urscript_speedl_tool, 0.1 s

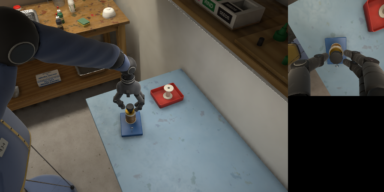R -64 882 726, 0 100 1, 100 0 0, 44, tips 0 -34 176, 15 32 178, -15 33 178. Base. Camera 1017, 1 74 67, 100 -1 0

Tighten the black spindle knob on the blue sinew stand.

speedl(in_tool([0.000, 0.000, 0.000, 0.00, 0.00, 0.00]), a=5)
rq_move(189)
set_thumb([0.000, 0.041, 0.000])
set_index([0.000, -0.044, 0.001])
set_middle([0.000, -0.033, 0.001])
set_base([0.000, 0.000, 0.00])
